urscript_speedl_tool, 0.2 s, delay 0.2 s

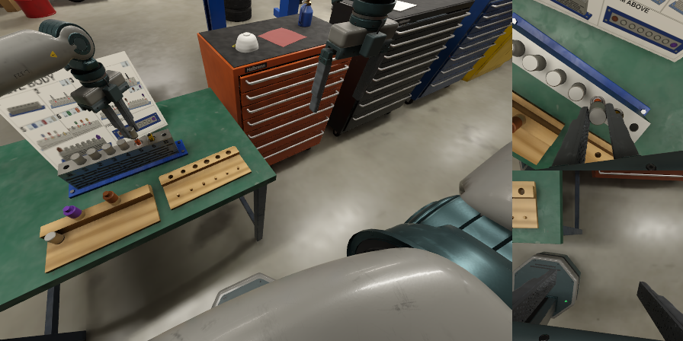R 211 293 446, 0 100 0, 92 0 39, 128. L -413 428 479, 0 100 0, 30 0 95, 26. Base. Camera 580, 0 80 59, 100 0 0

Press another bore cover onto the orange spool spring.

speedl(in_tool([0.000, 0.000, 0.000, 0.00, 0.00, 0.00]), a=5) # right
rq_move(0) # right
speedl(in_tool([-0.002, -0.002, 0.037, 0.00, 0.00, 0.00]), a=5) # left
rq_move(255) # left
set_base([0.000, 0.000, 0.00])
